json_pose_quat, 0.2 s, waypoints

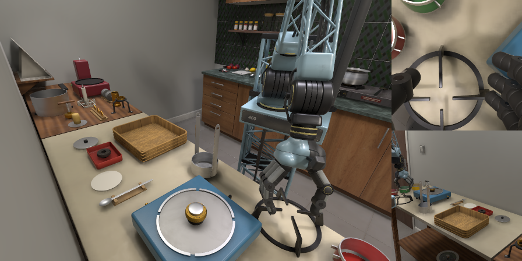R 553 202 128, 32 14 -94, 43 -90 1, 91, tips 0 -61 176, 30 54 179, 0 53 178, -30 54 178. Camera 1006 203 534, -73 -50 -47, -58 82 3
{"arm": {"position": [0.553, 0.202, 0.128], "rotation": [0.035, -0.959, -0.219, -0.175], "gripper": 0.091, "thumb": [0.000, -0.061, 0.176], "index": [0.030, 0.054, 0.179], "middle": [0.000, 0.053, 0.178], "ring": [-0.030, 0.054, 0.178]}}

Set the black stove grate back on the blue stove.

{"arm": {"position": [0.537, 0.225, 0.114], "rotation": [0.041, -0.953, -0.248, -0.168], "gripper": 0.084, "thumb": [0.000, -0.058, 0.176], "index": [0.030, 0.050, 0.179], "middle": [0.000, 0.049, 0.178], "ring": [-0.030, 0.050, 0.178]}}
